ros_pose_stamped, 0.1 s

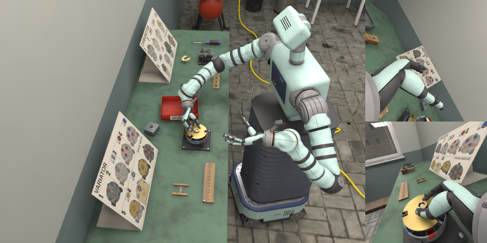R 513 62 78, -50 68 -54, 80 60 3, 14, tips 13 20 104, 13 54 106, 5 37 53. L 408 316 347, 57 -81 15, -81 -53 26, 81, tips 13 10 103, 18 -89 104, 3 -89 105. Base. Camera 710 1135 1290, -9 -68 -73, -99 15 -3
right_pose: {position: {x: 0.5126, y: 0.0617, z: 0.0783}, orientation: {x: -0.386, y: -0.787, z: -0.225, w: 0.426}}
right_gripper: {position: 0.0136}
right_thumb: {thumb_x: 0.0130, thumb_y: 0.0196, thumb_z: 0.1044}
right_index: {index_x: 0.0125, index_y: 0.0541, index_z: 0.1057}
right_middle: {middle_x: 0.0053, middle_y: 0.0374, middle_z: 0.0530}
left_pose: {position: {x: 0.4084, y: 0.3165, z: 0.3469}, orientation: {x: 0.615, y: -0.220, z: 0.622, w: 0.432}}
left_gripper: {position: 0.0806}
left_thumb: {thumb_x: 0.0127, thumb_y: 0.0103, thumb_z: 0.1033}
left_index: {index_x: 0.0178, index_y: -0.0890, index_z: 0.1043}
left_middle: {middle_x: 0.0034, middle_y: -0.0895, middle_z: 0.1053}
base: {forward: 0.0000, left: 0.0000, turn_left: 0.000}

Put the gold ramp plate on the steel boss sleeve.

right_pose: {position: {x: 0.5129, y: 0.0615, z: 0.0731}, orientation: {x: -0.382, y: -0.788, z: -0.225, w: 0.427}}
right_gripper: {position: 0.0000}
right_thumb: {thumb_x: 0.0143, thumb_y: 0.0341, thumb_z: 0.1004}
right_index: {index_x: 0.0146, index_y: 0.0397, index_z: 0.1013}
right_middle: {middle_x: 0.0053, middle_y: 0.0369, middle_z: 0.0536}
left_pose: {position: {x: 0.4083, y: 0.3165, z: 0.3469}, orientation: {x: 0.615, y: -0.220, z: 0.622, w: 0.432}}
base: {forward: 0.0000, left: -0.0002, turn_left: 0.000}
